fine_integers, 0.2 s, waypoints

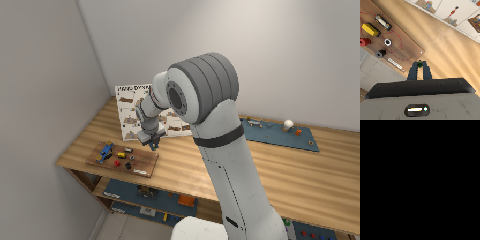R 415 390 102, 0 -1 -100, 76 -65 1, 12. Base. Camera 3 169 730, 69 16 -71, 23 -97 0
41454,38984,10210,28495,13045,-34,1227,0,0,0

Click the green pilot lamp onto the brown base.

38249,48144,8391,27854,14388,-23,0,72,1,0
